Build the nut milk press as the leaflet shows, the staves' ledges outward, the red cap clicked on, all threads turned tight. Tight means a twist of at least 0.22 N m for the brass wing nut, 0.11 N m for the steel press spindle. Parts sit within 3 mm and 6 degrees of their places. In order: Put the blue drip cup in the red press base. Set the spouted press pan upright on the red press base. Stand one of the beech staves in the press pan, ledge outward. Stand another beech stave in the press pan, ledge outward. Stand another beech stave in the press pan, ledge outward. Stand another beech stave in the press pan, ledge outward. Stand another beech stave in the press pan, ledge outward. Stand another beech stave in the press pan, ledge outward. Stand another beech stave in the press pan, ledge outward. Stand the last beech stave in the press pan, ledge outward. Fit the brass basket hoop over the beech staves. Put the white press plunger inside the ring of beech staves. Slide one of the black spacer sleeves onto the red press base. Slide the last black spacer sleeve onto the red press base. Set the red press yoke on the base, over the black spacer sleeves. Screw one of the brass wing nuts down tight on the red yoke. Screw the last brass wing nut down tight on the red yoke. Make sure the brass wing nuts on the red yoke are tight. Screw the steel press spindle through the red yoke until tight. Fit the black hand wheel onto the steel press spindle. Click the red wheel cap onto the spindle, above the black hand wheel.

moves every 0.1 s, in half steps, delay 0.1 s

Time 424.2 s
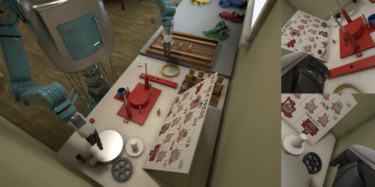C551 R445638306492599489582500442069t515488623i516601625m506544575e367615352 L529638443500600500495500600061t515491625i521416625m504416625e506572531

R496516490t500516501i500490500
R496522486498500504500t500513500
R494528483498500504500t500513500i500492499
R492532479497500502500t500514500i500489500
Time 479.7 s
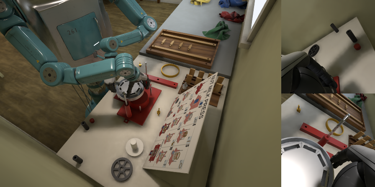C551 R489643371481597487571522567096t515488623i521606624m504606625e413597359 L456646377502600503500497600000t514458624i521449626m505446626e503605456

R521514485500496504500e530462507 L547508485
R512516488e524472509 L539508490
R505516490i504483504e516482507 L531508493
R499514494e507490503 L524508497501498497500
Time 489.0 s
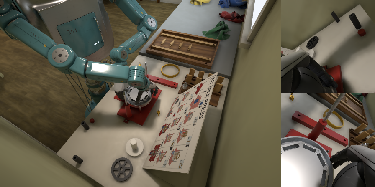C551 R498656369482598488572521567096t515488623i522605624m504606625e424586364 L465659375502600503500497600000t514458624i522449626m505447625e503607460

hold
Ri501489502
L506500501
Ri500490502
Ri500490502
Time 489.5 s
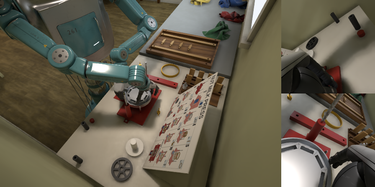C551 R499656369482598488572521566096t515488623i523599626m504606625e423586363 L464659375501600503500497600000t514458624i522449626m504448625e503607460

hold
Ri500490502
hold
hold
Ri501491502e500508507
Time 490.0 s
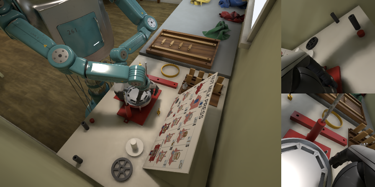C551 R499656369482598488572521566096t515488623i521599626m504606625e423586363 L464659375501600503500497600000t514458624i522449626m504448625e503607460

hold
Ri501492501e498516513
R496502498i502493501
R502502499i502494501 L502500499
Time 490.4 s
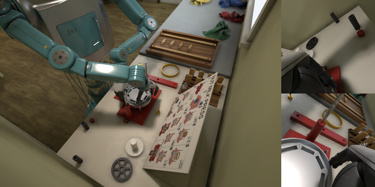C551 R499656369482598488572521566096t515488623i520598626m504606625e423588365 L464659375501600503500497600000t514458624i522449626m504448625e503607460

R507502500 L497500499
R512500500 L497500499
R511500503
R511502507i500498500
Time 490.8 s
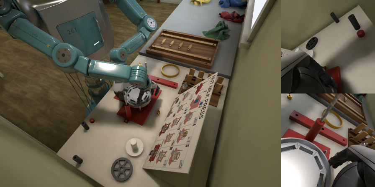C551 R500656369482598488572522566096t515488623i522594627m504606625e428585371 L464659375502600503500497600000t514458624i522449626m504448625e502607460

R511498503i499508498 L498500501
Ri499512497 L496500500t501499500i500501499m500499500
Ri499511497 L493500500t501503500i500497499m500497500
Ri500506499 L494500499t501505501i500495500m500496501
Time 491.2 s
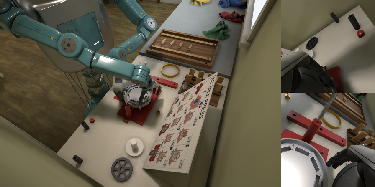C551 R502656370482598488571522567096t515488623i522599626m504606625e431581376 L463659375502600503500497600000t514458624i522449626m504448625e502607460

Ri500502500
Ri500501500 Lm500498500
Lt500501500
hold
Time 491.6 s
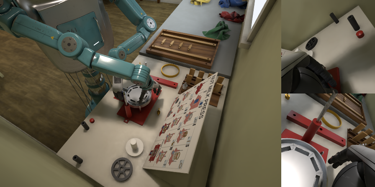C551 R502656370482598488571522567096t515488623i521606624m504606625e431581376 L463659375502600503500497600003t515463624i522444626m504444626e502607460

hold
Re504494507
hold
hold
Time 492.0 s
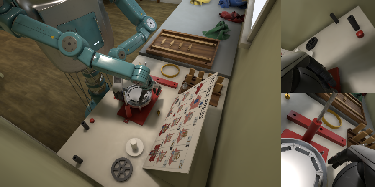C551 R502656370482598488571522567096t515488623i521605625m504606625e432580376 L463659375502600503500497600004t515463624i522444626m504444625e502608460

hold
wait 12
R503486498e499498494 L500488500
R506470499e481512465 L504472502
R503446498e468516437 L514448508500502500500
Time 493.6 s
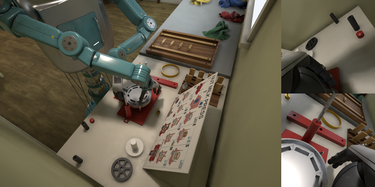C551 R502655370482598488571522567096t515488623i521605625m504606625e432580376 L463658375502600503500497600004t515463624i522444626m504444625e502607460

R496436500e469502434 L527428517500506500500
R497440502e482486455 L543412528500510500500
R498458504e492482472 L556406538500512500500
R499480503 L563402541500512500500
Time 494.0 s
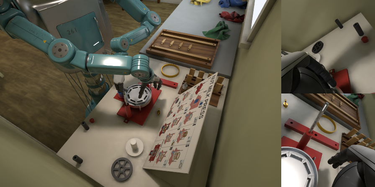C551 R502643370482598487571522567096t515488623i521605625m504606625e426580364 L468644378502600502504498600004t515463624i522444626m504444625e509600462

L566402542501512502500
L568406543501514502500
L573412547500514500500
L581424551500516500500
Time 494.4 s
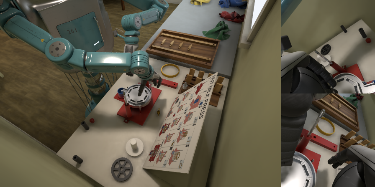C551 R502640370482598488571522567096t515488623i521605625m504606625e426579362 L482623387502600502513498599004t515463624i522444626m504444625e520587473

L586436555498516501500
L592444558499518503500
L593448560501518502500
L596448561500518500500
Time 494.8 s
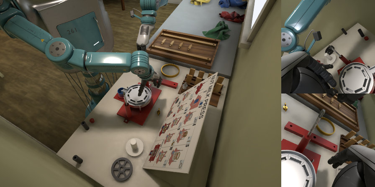C551 R502640370482598488571522567096t515488623i521605625m504606625e426579363 L500609399501600501525499597004t515463624i522444626m504444625e524575490

L594448562500520500500
L590452559500520500500
L582456553500518500500
L561466538500512500500
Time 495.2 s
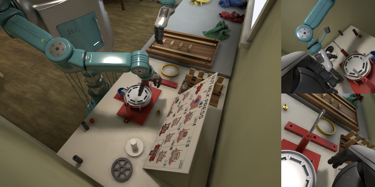C551 R502640370482598488571522567096t515488623i521605625m504606625e426579363 L520598412501600500538500592004t515463624i522444626m504444625e523568502

L539480525500508500500
L519492512
hold
hold
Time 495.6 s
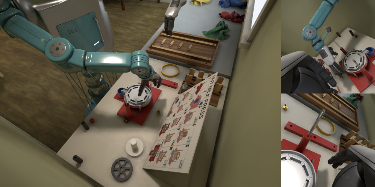C551 R502640370482598488571522567096t515488623i521605625m504606625e426579363 L530593418501600499544501590004t515463624i522444626m504444625e523566503

hold
hold
hold
R500498500
L500504500
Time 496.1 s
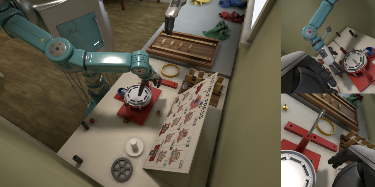C551 R502640370482598488571522567096t515488623i521605625m504606625e426579363 L530593418501600499544500590004t515463624i522444626m504444625e523566503

Re499506491 L500510500e501514497
Re499512487 L500516500e502524496
Re497516483 L500522500501500502500e503530493
R502496499e498518482 L502522499e504532495
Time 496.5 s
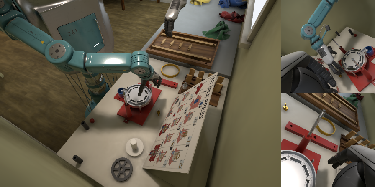C551 R502640370482598488571522567096t515488623i521605625m504606625e426580361 L530595418501600500544500590004t515463624i522444626m504444625e523568503

Re499522479 L500526500e504536495
Re498524478 L500532500e503540498
Re498524478 L500534500e503542498
Re501526478 L500538500e503544498
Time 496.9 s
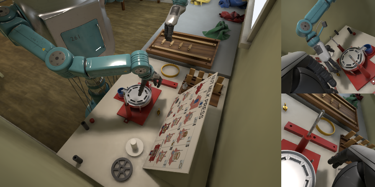C551 R502640370482598488571522567096t515488623i521605625m504606625e425585357 L530602418500600500544500590004t515463624i522444626m504444625e524576502

Re501526476 L500540500e505546497
Re501528476 L500542500e505548497
Re503528477 L500544500e505548497
Re504528479 L500544500e506548499
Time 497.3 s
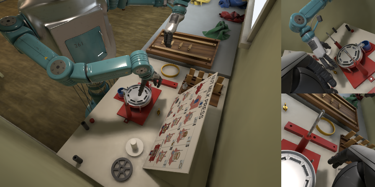C551 R502640370482598488571522567096t515488623i521605625m504606625e425591352 L530610418500600500544500590004t515463624i522444626m504444625e525586502

Re506528480 L500544500e506548499
Re506528480 L500546500e506548499
Re506528480 L500546500e506548499
Re507528481 L500544500e506548499
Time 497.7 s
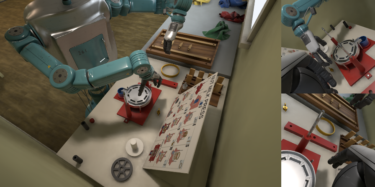C551 R502640370482598488571522567096t515488623i521605625m504606625e426597347 L530620418500600500544500590004t515463624i522444626m504444625e526596502

Re508526483 L500540500e506546499
Re508524483 L500540500e506544499
Re509526485 L500538500e506542499
R500502500e509524485 L500534500e506538499
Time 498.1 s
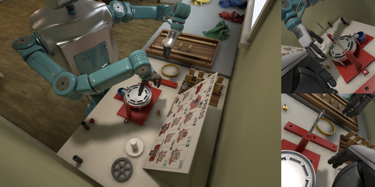C551 R502640370482598488571522567096t515488623i521605625m504606625e428602343 L530629418500600500544500590004t515463624i522444626m504444625e527606502

Re509520488 L500530500e504534500
Re508518490 L500526500e504530500
Re506514491 L498524501e503526501
R500502500e506512494 L498520501e503522501
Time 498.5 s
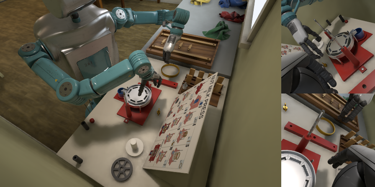C551 R502640370482598488571522567096t515488623i521605625m504606625e430607340 L530635418500600500544500590004t515463624i522444626m504444625e528614502

Re504508495 L500514500e502518499
L500510500e502514499
Le500510500
hold
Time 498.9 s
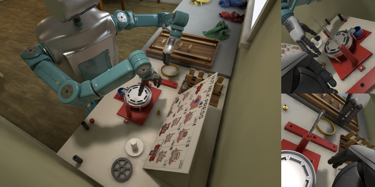C551 R502640370482598488571522567096t515488623i521605625m504606625e431609339 L529638418500600500544500590004t515463624i522444626m504444625e528618502

hold
hold
hold
hold
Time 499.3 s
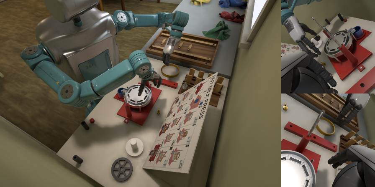C551 R502640370482598488571522567096t515488623i521605625m504606625e431609339 L530638418500600500544500590004t515463624i522444626m504444625e528618502

E499497
E496479
L500500500 E491450
E487425
E486417
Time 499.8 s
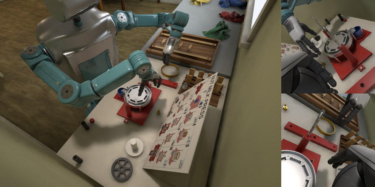C551 R502640370482598488571522567096t515488623i521605625m504606625e431609339 L529638418500600500544500590004t515463624i522444626m504444625e528618502

E488432
hold
hold
hold
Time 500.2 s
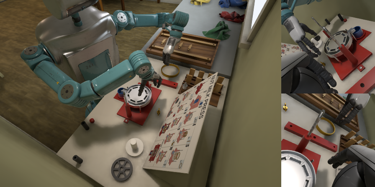C551 R502640370482598488571522567096t515488623i521605625m504606625e431609339 L529638418500600500544500590004t515463624i522444626m504444625e528618502

hold
hold
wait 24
R499490491500510500500 L507500500500492500500t500504500i500495500m500495500
R496478481502520499500 L515500497501482502500t500507500i500492500m500492500
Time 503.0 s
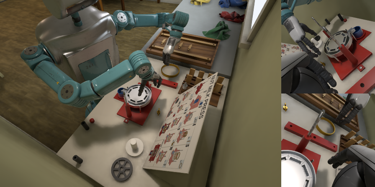C551 R502640370482598488571522567096t515488623i521605625m504606625e431609339 L529638418500600500544500590004t515463624i522444626m504444625e528618502

R490460463502536496500 L529500492502468503500
R485442449502552496500 L542500490502452506500
R482424434501568494500 L553500489501438509500
R481418425500578493500 L562500487500428510500
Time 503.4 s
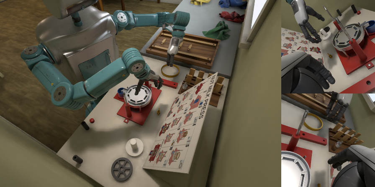C551 R501632363481598494586520547096t515488623i521605625m504606625e426606334 L535638417497600501523500597018t515469624i522436626m504436625e528617503

R478424422500582493500 L567500487498424511500
R477438420500582493500 L567500487498422511500
R478458422500582493500 L567500487497422510500
R478476422497584492500 L566500485494422509500
